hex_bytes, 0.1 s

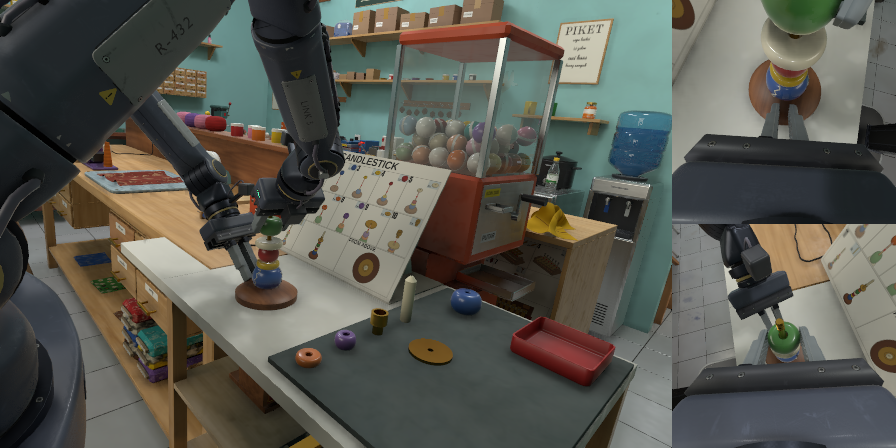R -104 209 742, -37 70 60, 85 0 52, 44. L -142 321 771, 52 76 -39, -59 0 -80, 13. Base. Camera 355, 2 26 97, 100 -9 0

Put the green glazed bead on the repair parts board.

8BA800746800800800A78800800800800800800E26800800800
